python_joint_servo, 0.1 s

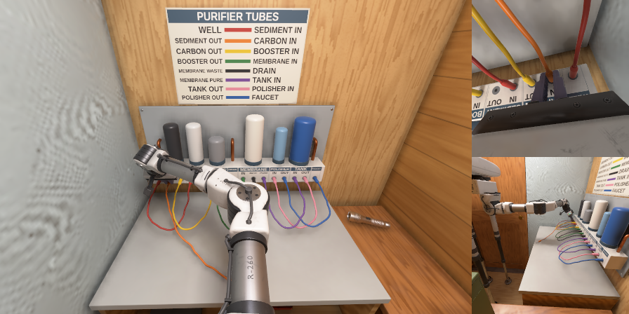R joints 10 95 -89 71 63 -75 64, 932 276 148, 59 1 -81, -2 100 0, 12. Torso joints 658. Base. Head 0 28. Camera 261 0 618, 88 0 -47, 0 -100 0
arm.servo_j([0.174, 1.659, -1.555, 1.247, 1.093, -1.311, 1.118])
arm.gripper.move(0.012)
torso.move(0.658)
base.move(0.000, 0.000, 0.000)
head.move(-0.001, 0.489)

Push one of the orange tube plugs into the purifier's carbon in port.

arm.servo_j([0.173, 1.660, -1.555, 1.245, 1.095, -1.315, 1.120])
arm.gripper.move(0.030)
head.move(0.001, 0.490)
